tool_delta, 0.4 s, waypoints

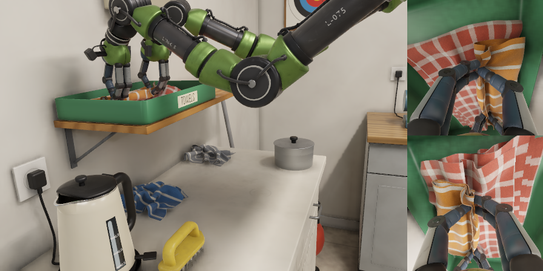R -157 122 1019, -10 99 5, 91 11 -39, 0, tips 0 -14 145, 12 2 147, -12 3 146. L -236 120 871, -10 99 6, -71 -11 69, 0, tips 0 13 143, 12 1 145, -12 1 145. Base. Camera 482, -1 26 96, 100 5 0

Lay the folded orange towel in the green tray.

R500502503497500500500t500528484i500477487m500479488 L499497503503500499500t500476487i500519488m500517490 B500500500
